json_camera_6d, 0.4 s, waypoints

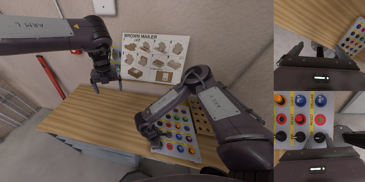R 149 339 591, 43 68 60, -9 69 -72, 40. L -147 -5 487, 0 72 69, 98 -12 13, 110. Base. Camera 734, 0 -72 -69
{"right": {"position": [0.149, 0.339, 0.591], "rotation": [0.900, -0.251, -0.355, -0.090, 0.690, -0.718], "gripper": 0.040}, "left": {"position": [-0.147, -0.005, 0.487], "rotation": [-0.177, -0.679, 0.712, 0.984, -0.121, 0.129], "gripper": 0.110}, "base": [0.000, 0.000, 0.000]}

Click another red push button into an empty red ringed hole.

{"right": {"position": [0.149, 0.331, 0.584], "rotation": [0.900, -0.251, -0.355, -0.091, 0.689, -0.719], "gripper": 0.040}, "left": {"position": [-0.147, -0.005, 0.487], "rotation": [-0.177, -0.680, 0.712, 0.984, -0.120, 0.129], "gripper": 0.110}, "base": [0.000, 0.000, 0.000]}
